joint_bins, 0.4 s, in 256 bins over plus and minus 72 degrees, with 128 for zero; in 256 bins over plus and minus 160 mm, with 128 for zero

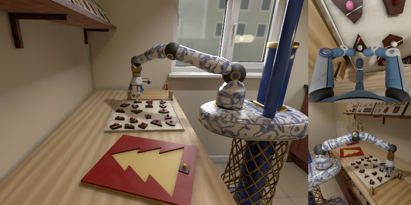R joints 18 68 -42 54 41 71 -99, 569 -354 51, 1 1 -100, 69 73 1, 20, tips 0 -18 132, 16 9 133, -15 9 132. Torso joints 580. Base. Camera 525 909 435, -6 -95 -32, -100 6 2

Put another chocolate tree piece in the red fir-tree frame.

128 129 129 131 129 124 127 35 128 128 128 128 128 128 128 128 128 128 128 128 128
